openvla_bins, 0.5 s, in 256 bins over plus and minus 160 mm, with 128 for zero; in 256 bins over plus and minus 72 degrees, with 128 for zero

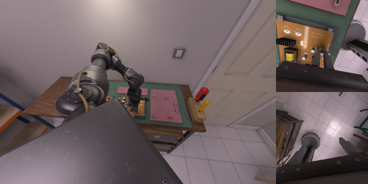R 585 355 79, 0 69 73, 59 59 -56, 110. L -20 150 728, 0 69 73, -11 72 -68, 12. Base. Head 54 47. Camera 687, 0 -69 -73

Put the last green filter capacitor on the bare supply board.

128 128 128 128 128 128 255 127 131 132 128 128 128 0 128 128 128 128 128
